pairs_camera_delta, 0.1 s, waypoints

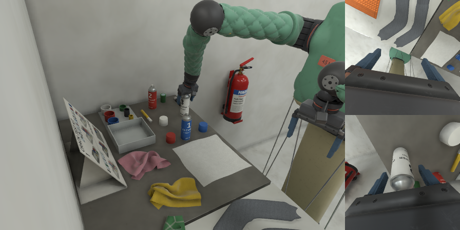R 76 -88 1483, -15 68 72, -88 23 -41, 83. L 411 83 732, -4 84 54, -65 -43 62, 110. Base. Camera 838, 3 -84 -55

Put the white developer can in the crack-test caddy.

R: position x=+0 y=-1 z=+0 grip=-40 | L: position x=+0 y=+0 z=-1 rotation rx=-0.2 ry=+0.1 rz=+0.4 | base forward=+0 left=+1 turn_left=+0.0
